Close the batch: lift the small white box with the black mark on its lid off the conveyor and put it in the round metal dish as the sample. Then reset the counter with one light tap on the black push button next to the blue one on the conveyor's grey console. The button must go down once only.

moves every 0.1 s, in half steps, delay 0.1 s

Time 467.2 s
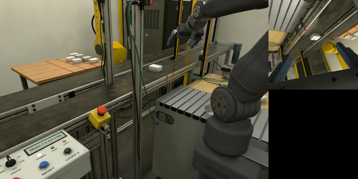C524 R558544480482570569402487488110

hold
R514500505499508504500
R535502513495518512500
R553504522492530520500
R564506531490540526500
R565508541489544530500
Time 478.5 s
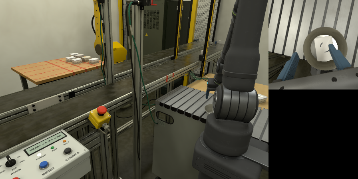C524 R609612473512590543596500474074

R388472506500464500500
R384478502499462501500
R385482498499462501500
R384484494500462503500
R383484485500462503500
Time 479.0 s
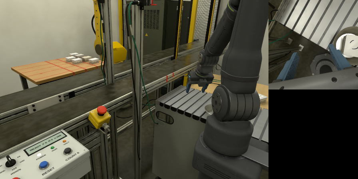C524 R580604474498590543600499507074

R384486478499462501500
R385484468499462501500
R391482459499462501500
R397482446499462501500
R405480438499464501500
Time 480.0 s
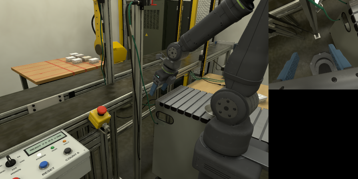C524 R527593447472591531572499569074

R431482410499460501460
R431482407499460501500
R432484408497462500460
R431484407497462500460
R429486408497464500467
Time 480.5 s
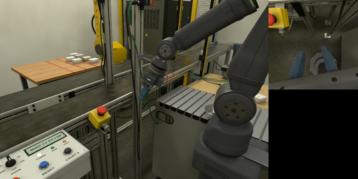C524 R508587423463591519543499590033

R425490410497466500500
R424494411497468500500
R423496416497470500500
R420500419497472500500
R419506420497476500500
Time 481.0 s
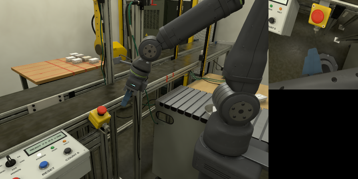C524 R488584399460591506514499599000

R416510423500478500500
R415518427500480500500
R413528432497484500500
R412540439497486500500
R416550447499488501500
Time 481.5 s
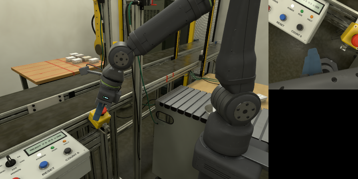C524 R464588377461592497493500600000

R422562458499492501500
R436566472500496500500
R453558484
R470544491
R484526496
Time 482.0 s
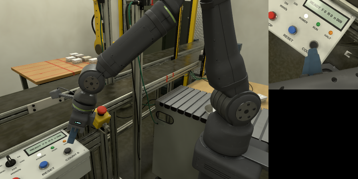C524 R447602369461592496488500599000

hold
hold
hold
R497502500
R494504500
R493506502
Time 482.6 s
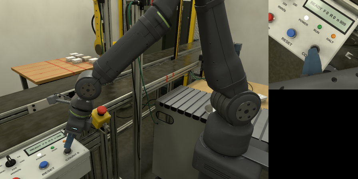C524 R445605369461592495488500599000

R493506502
R493506499
R493506499
R494506500
R496506502
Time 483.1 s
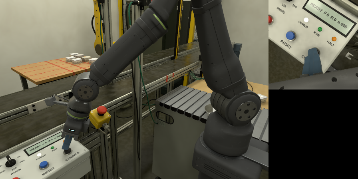C524 R443607369461592495488500599000

R497508500
R500510500
R501512499
R501514499
R500496500
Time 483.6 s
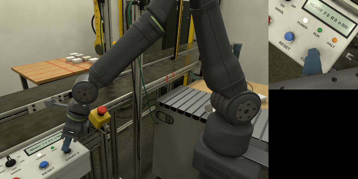C524 R443609369460592495488500599000

hold
hold
hold
hold
hold
R503478500
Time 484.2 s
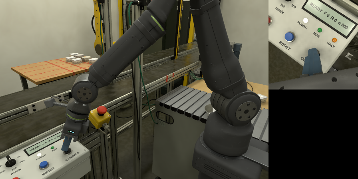C524 R443608369461592495488500599000

R507450501500500500540
R520426502499500501540
R534414504500500500540
R544412505500500500540
R547418505500500500540
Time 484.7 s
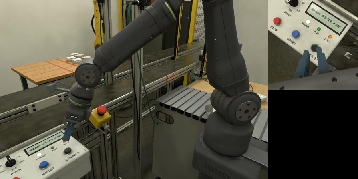C524 R447594369460592495488500599030

R540438507500500500540
R531458504500500500540
R514482502501500499522
R506494500
hold
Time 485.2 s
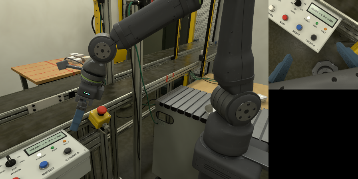C524 R456579371460592495488500599110

R500500500
hold
hold
hold
hold
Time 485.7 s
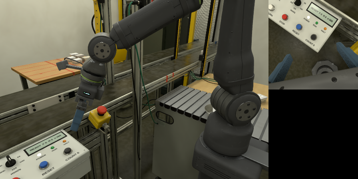C524 R456579371460592496488500599110

hold
hold
hold
hold
hold
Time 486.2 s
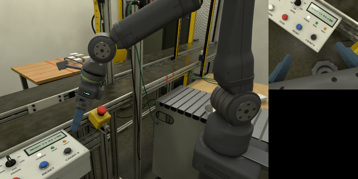C524 R456579371460592496488500599110

done
